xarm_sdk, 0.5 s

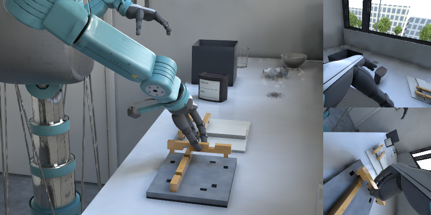R 404 -418 70, 40 -13 -91, 33 94 1, 11, tips 15 34 124, 21 59 126, 4 61 125. L 354 236 243, 23 -74 -63, -96 -29 -1, 96, tips 15 12 123, 21 -106 124, 4 -106 125. Base. Camera 221 -1400 472, 9 95 -30, 100 -10 0
right.set_servo_cartesian([403.6, -418.0, 70.4, 179.1, 24.7, 160.4])
right.set_gripper_position(100)
right.move_thumb(14.8, 33.7, 124.4)
right.move_index(21.0, 59.3, 125.5)
right.move_middle(3.6, 60.6, 125.1)
left.set_servo_cartesian([354.4, 235.6, 243.2, -178.8, -50.7, -74.0])
left.set_gripper_position(850)
left.move_thumb(15.2, 11.9, 123.1)
left.move_index(21.2, -105.6, 124.3)
left.move_middle(4.1, -106.2, 125.3)
base.move(0.0, 0.0, 0.0)

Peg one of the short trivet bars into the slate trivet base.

right.set_servo_cartesian([404.6, -417.7, 60.8, 178.2, 24.5, 159.1])
right.set_gripper_position(0)
right.move_thumb(15.8, 37.4, 123.3)
right.move_index(20.9, 56.7, 124.1)
right.move_middle(3.6, 59.9, 124.8)
left.set_servo_cartesian([354.4, 235.7, 243.2, -178.8, -50.7, -74.0])
base.move(-0.3, -0.2, 0.0)
